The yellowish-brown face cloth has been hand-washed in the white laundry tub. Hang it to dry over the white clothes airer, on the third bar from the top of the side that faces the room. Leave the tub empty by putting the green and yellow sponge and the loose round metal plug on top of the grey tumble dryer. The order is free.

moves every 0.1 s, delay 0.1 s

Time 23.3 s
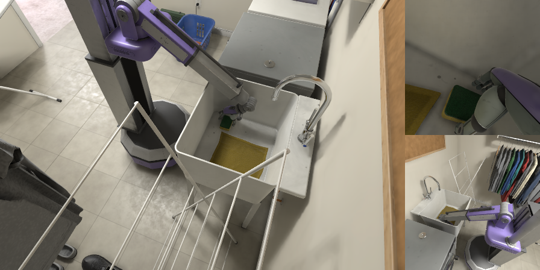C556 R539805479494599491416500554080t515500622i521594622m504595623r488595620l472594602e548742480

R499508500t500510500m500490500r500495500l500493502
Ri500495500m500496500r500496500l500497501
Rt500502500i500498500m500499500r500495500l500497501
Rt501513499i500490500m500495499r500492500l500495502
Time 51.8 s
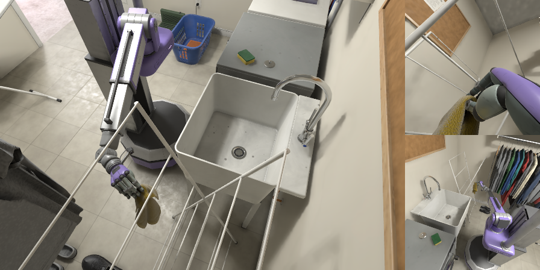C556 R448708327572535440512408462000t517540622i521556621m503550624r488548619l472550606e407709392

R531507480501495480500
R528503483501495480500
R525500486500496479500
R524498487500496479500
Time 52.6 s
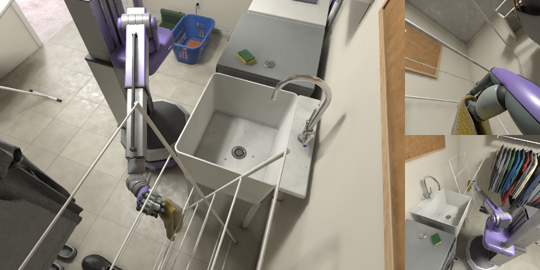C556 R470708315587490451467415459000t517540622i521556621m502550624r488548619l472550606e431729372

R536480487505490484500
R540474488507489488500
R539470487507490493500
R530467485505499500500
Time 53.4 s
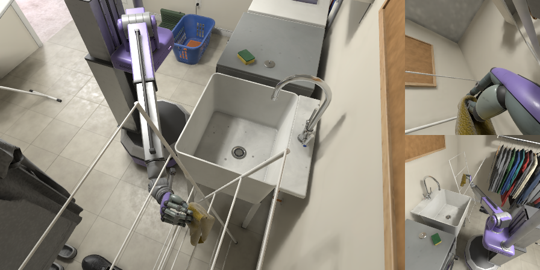C556 R493688304587481455457425450000t516540622i522556621m502550624r488548619l472550606e455716362

hold
R500498501
hold
hold
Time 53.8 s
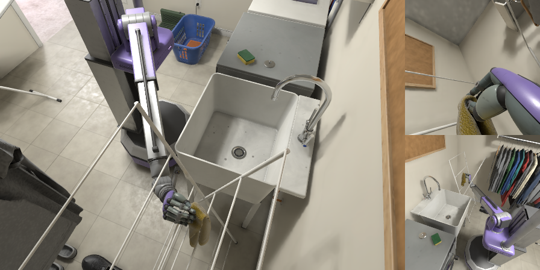C556 R495685304585480452456423453000t516540622i522556621m502550624r488548619l472550606e458713362

hold
hold
R499498502
hold
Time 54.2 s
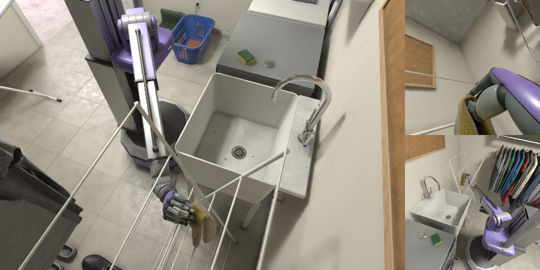C556 R495685304585480452456423453000t516540622i522556621m502550624r488548619l472550606e458713362

hold
R500498501
hold
hold
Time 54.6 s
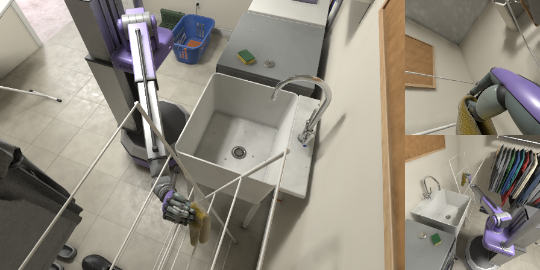C556 R495685304585480452456423453000t516540622i522556621m502550624r488548619l472550606e458713362

hold
hold
hold
hold
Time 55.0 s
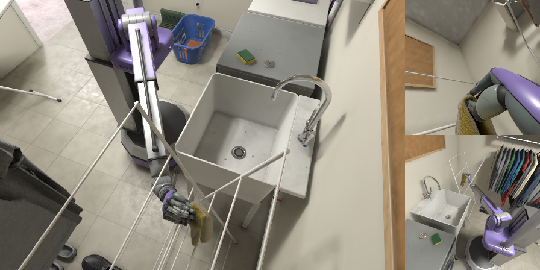C556 R495685304585480452456423453000t516540622i522556621m502550624r488548619l472550606e458713362

hold
hold
hold
hold
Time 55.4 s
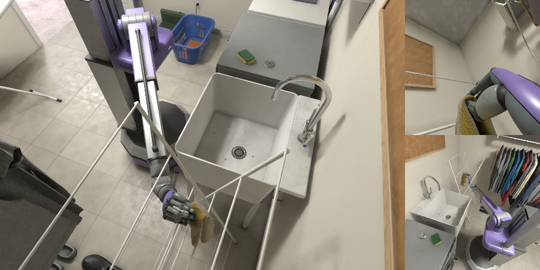C556 R495685304585480452456423453000t516540622i522556621m502550624r488548619l472550606e458713362

hold
hold
hold
hold
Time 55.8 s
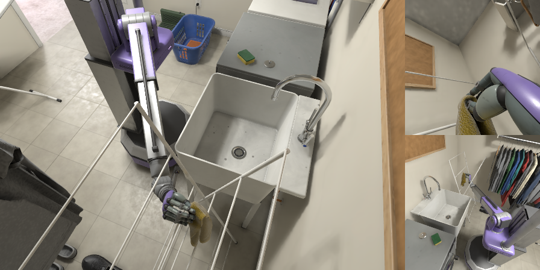C556 R495685304585480452456423453000t516540622i522556621m502550624r488548619l472550606e458713362

hold
hold
hold
hold
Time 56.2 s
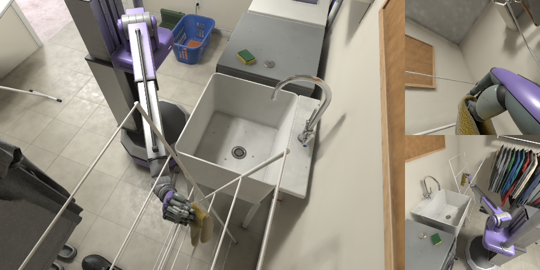C556 R495685304585480452456423453000t516540622i522556621m502550624r488548619l472550606e458713362

hold
hold
hold
hold
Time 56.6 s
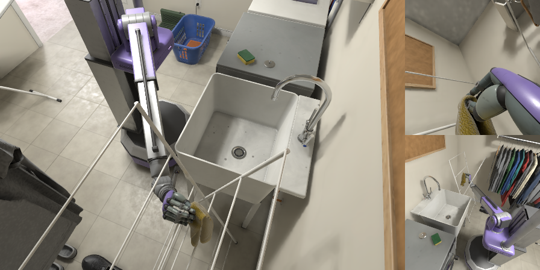C556 R495685304585480452456423453000t516540622i522556621m502550624r488548619l472550606e458713362

hold
R492499505500496495500
R486499508500492490500
R485501510501489487500
R490502510503487487500
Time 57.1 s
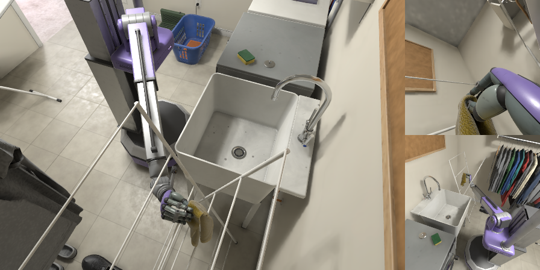C556 R493685305586477455454425452000t516540622i522556621m502550624r488548619l472550606e456715362

R494502508505486487500
R495501506507486487500
R496501504508486487500
R495501502509487487500
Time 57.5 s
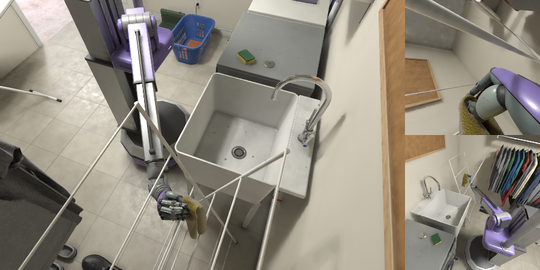C556 R489685309587461470452439438000t516540622i522556621m502550624r488548619l472550606e454718362

R494501500510487488500
R493500499510487488500
R491501498510488487500
R491502499509489488500
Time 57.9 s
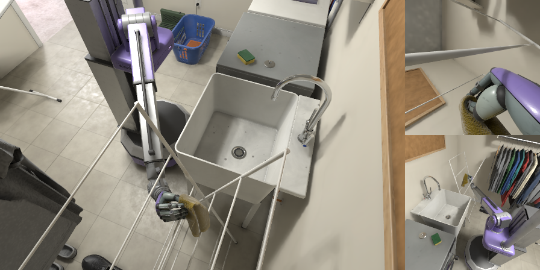C556 R487686309585451479455454424000t516540622i522556621m502550624r488548619l472550606e453719362

R493501500506493492500
hold
hold
R500498501500500500500
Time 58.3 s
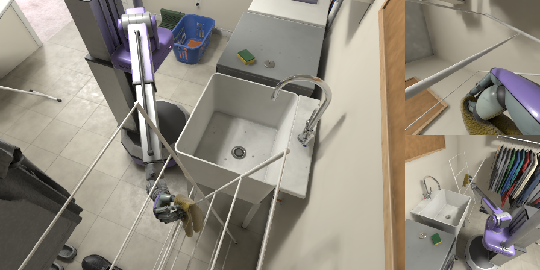C556 R484686308580442484460468414000t516540622i522556621m502550624r488548619l472550606e452720363

hold
hold
hold
hold
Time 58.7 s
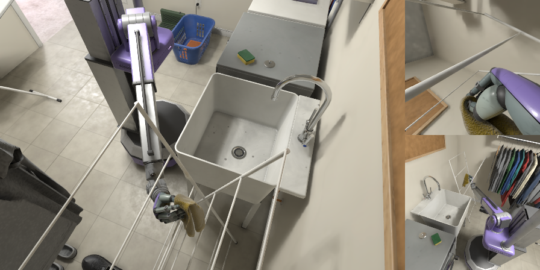C556 R484686308580442484460468414000t516540622i522555621m502550624r488548619l472550606e452720363

hold
hold
hold
hold
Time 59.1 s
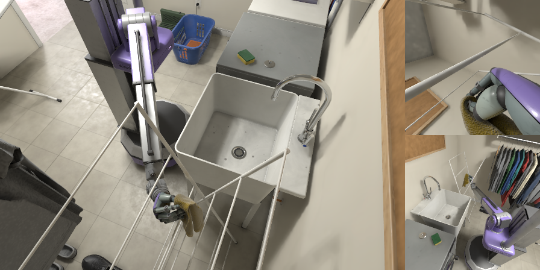C556 R484686308580442484460468414000t516540622i522555621m502550624r488548619l472550606e452720363

hold
hold
R495507504501498499500
R490517506501497499500
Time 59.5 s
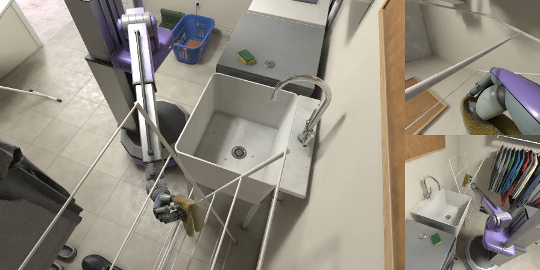C556 R484686308580442484460468414000t516540622i522556621m502550624r488548619l472550606e452720363

R487526507499500504500
R488530505497505510500
R492532504496507515500
R496530503495508517500
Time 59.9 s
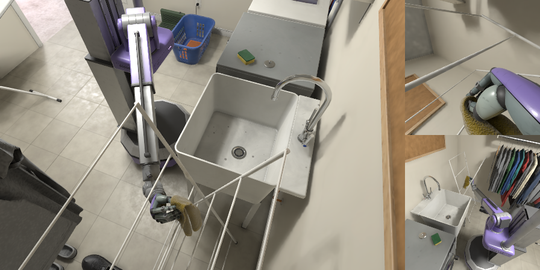C556 R479696310583446484461466415000t516540622i522555621m502550624r488548619l472550606e447728364

R498529502495509518500
R499529502494509519500
R499529501495508519500
R499529501495508519500
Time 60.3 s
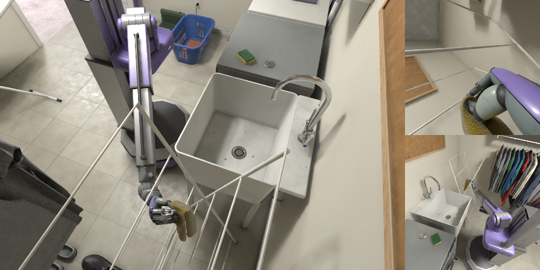C556 R478708311590463477461452421000t516540622i522555621m502550624r488548619l472550606e441734365

R498529501495508518500
R496529501494508518500
R491528502494508518500
R485527504493508519500
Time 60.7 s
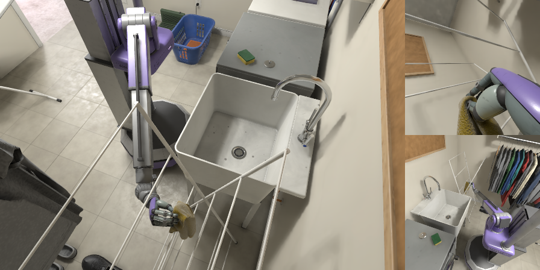C556 R478721310594485469467437430000t516540622i522555621m502550624r488548619l472550606e437740367

R476523507493507519500
R470518509492507519500
R469518510492506518500
R472523510493506518500
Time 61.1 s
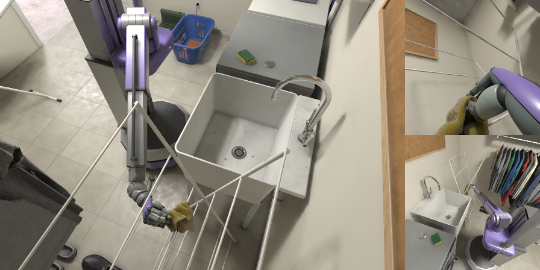C556 R469733312590508458479422441000t517540622i521555621m502550624r488548619l472550606e427743370

R480530509494505517500
R490535507494505516500
R500537503494504515500
R506536499495503514500
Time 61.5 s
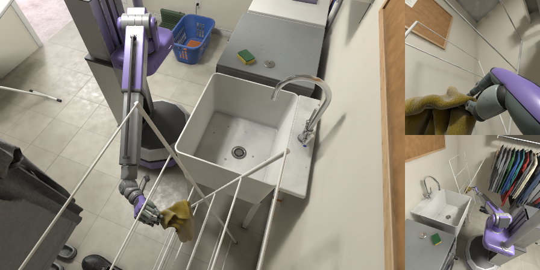C556 R460745315583524450494414450000t517540622i521555621m503550624r488548619l472550606e419748374

R510531497497503512500
R510525497497502509500
R507514499498501505500
hold
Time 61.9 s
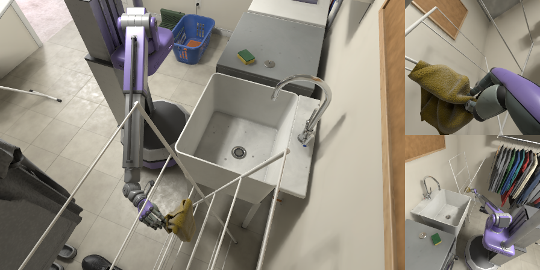C556 R463758314576533445507411455000t517540622i521555621m503549624r488548619l472550606e421756374

hold
hold
hold
hold
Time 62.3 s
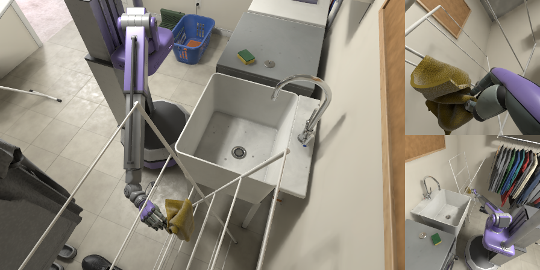C556 R464760314576534444508411456000t517540622i521555621m503549624r488548619l472550606e421757373

R501499500
hold
hold
hold
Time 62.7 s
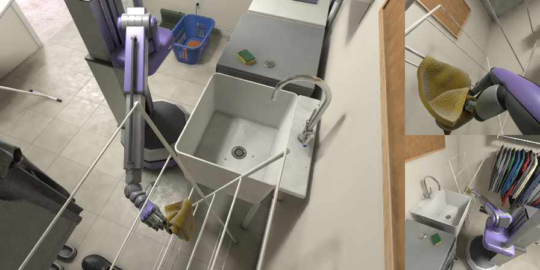C556 R464760313576534444508411456000t517540622i521555621m503549624r488548619l472550606e421757373

hold
hold
hold
hold
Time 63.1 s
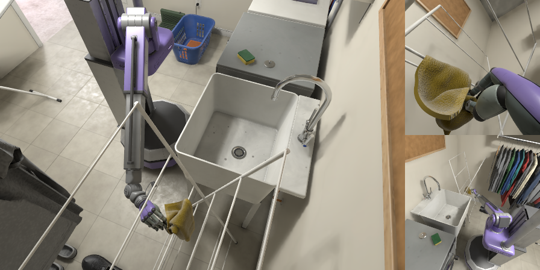C556 R464760313576534444508411456000t517540622i521555621m503549624r488548619l472550606e421757373

hold
hold
hold
Rt504535478i498476489m503488493r499501501l500501500
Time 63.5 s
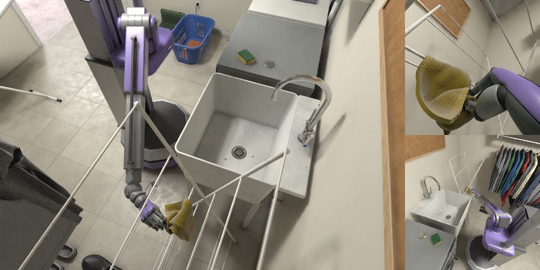C556 R464760313576534444508411456000t517540622i521555621m503549624r488548619l472550606e421757373

Rt501518490i499491497m501502498r498512502l497509502
Rt499489499i500515502m499525502r499527502l498527501
Rt498471501i500523502m501533500r499536500l501534499
R501500501t498466501i499530501m501531499r501522499
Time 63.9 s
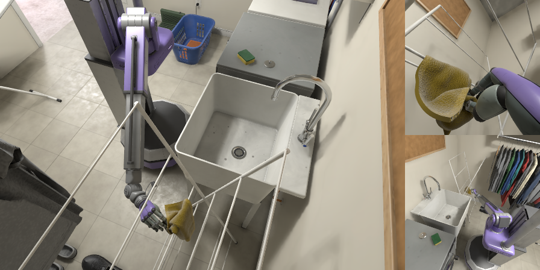C556 R464760313576534444508411456002t516540621i521558622m502555624r486560621l469559608e421757373

Rt499476501i500520500m502515498r502508498
R500499501t500491499i500509499m501506498r501504498l501505499
Rt500500499m501501500
Rt500501500i500499500
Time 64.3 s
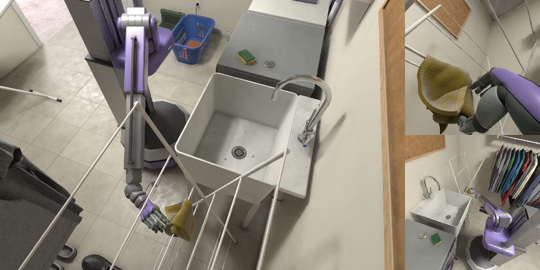C556 R464760313576534444508411456061t515509622i521586623m504585623r488582620l472585605e421757373

hold
R501500501
R501501501
hold
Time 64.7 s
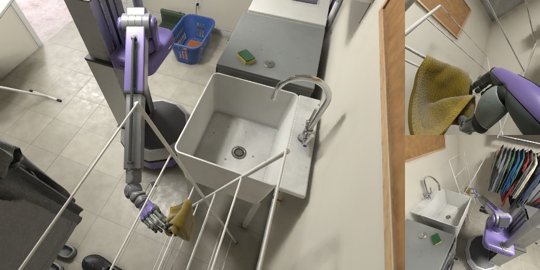C556 R464760313576534444508411456060t515510622i521585623m504585623r487585619l472586605e421757373

R500500500
R498499502
R492497506
R486496512
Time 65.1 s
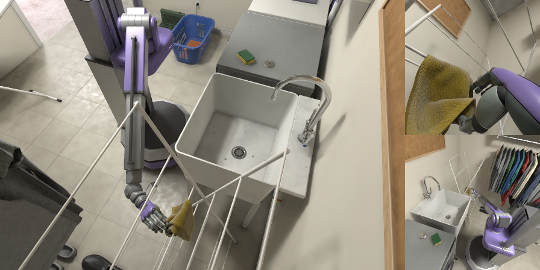C556 R464761314576534444508411456060t515510622i521585623m504585623r487585619l472586605e421758373

R480496516
R475498519
R470497523
R468495525
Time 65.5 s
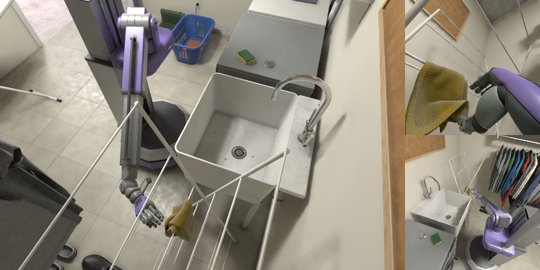C556 R456760319576534444508411456060t515510622i521585623m504585623r487585619l472586605e415757379

R467492526
R469490524
R474489521
R480490516
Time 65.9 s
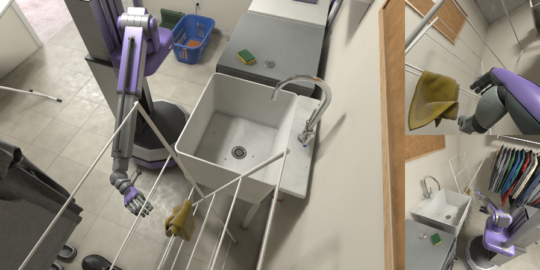C556 R443757329575534444508411456060t515510622i521585623m504585623r487585619l472586605e404754388

R489494509
hold
hold
hold
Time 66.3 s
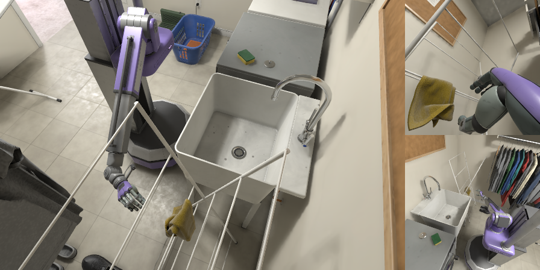C556 R438755333576534444508411456060t515510622i521585623m504585623r487585619l472586605e399752392

hold
hold
hold
hold
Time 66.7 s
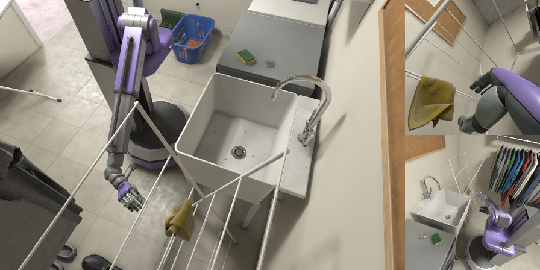C556 R438755333576534444508411456060t515510622i521585623m504585623r487585619l472586605e399752392

hold
hold
hold
hold
